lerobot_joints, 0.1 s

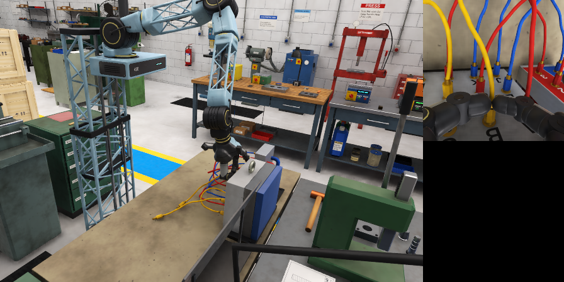R joints -2 71 -35 100 -90 -52 5, 697 -185 171, 20 30 -93, 9 94 32, 0, tips 0 -15 160, 30 95 177, 0 8 162, -30 95 176. Torso joints 879. Base. Camera 925 -1161 746, -29 87 -40, 94 34 5
{"j1.pos": -2.4, "j2.pos": 70.9, "j3.pos": -35.3, "j4.pos": 100.2, "j5.pos": -89.5, "j6.pos": -52.0, "j7.pos": 4.8, "grip.pos": 0, "thumb_x.pos": 0.0, "thumb_y.pos": -15.0, "thumb_z.pos": 159.8, "index_x.pos": 30.3, "index_y.pos": 94.8, "index_z.pos": 176.6, "middle_x.pos": 0.0, "middle_y.pos": 8.5, "middle_z.pos": 161.9, "ring_x.pos": -30.3, "ring_y.pos": 94.9, "ring_z.pos": 176.1, "t1.pos": 878.6, "forward.pos": 0.0, "left.pos": 0.0, "turn_left.pos": 0.0}

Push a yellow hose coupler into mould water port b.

{"j1.pos": -2.4, "j2.pos": 70.8, "j3.pos": -35.2, "j4.pos": 100.4, "j5.pos": -89.2, "j6.pos": -51.9, "j7.pos": 4.2, "grip.pos": 2, "thumb_x.pos": 0.0, "thumb_y.pos": -19.5, "thumb_z.pos": 158.3, "index_x.pos": 30.3, "index_y.pos": 115.7, "index_z.pos": 164.4, "middle_x.pos": 0.0, "middle_y.pos": 14.9, "middle_z.pos": 158.9, "ring_x.pos": -30.3, "ring_y.pos": 114.9, "ring_z.pos": 164.9, "t1.pos": 878.6, "forward.pos": 0.1, "left.pos": 0.0, "turn_left.pos": 0.0}
